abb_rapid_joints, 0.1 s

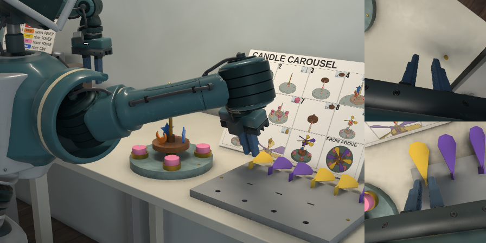R joints 119 57 -121 113 -95 65 51, 493 -260 50, 36 3 -93, 8 -100 0, 14. L joints 139 54 -116 117 -59 92 78, 360 226 176, 0 0 -100, -34 94 0, 25. Torso joints 262. Base. Camera -450 -1049 496, 64 71 -29, 74 -67 -1
T_ROB_R: MoveAbsJ [118.7,57.3,-120.7,113.0,-95.2,64.8,51.5], vmax, fine, tool0;
T_ROB_R: g_MoveTo 13.7;
T_ROB_L: MoveAbsJ [139.4,54.0,-115.8,117.3,-58.5,92.1,77.5], vmax, fine, tool0;
T_ROB_L: g_MoveTo 24.9;
Set_torso [262.0];
Set_base [0.0,0.0,0.0];

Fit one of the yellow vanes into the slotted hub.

T_ROB_R: MoveAbsJ [117.9,57.2,-120.9,113.1,-96.2,64.0,52.0], vmax, fine, tool0;
T_ROB_L: MoveAbsJ [139.5,53.9,-115.8,117.3,-58.6,92.1,77.6], vmax, fine, tool0;
Set_base [0.0,0.1,0.0];
